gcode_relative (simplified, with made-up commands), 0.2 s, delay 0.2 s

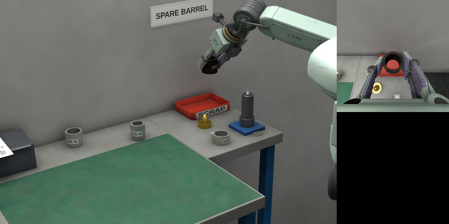R 908 -126 165, 70 2 -71, 3 -100 0, 44. Base. Camera -351 741 668, 80 -46 -40, -51 -86 -3

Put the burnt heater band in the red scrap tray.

G91 G1 X5.1 Y0.4 Z-40.8 A0.0 B0.0 C0.0 S35.7
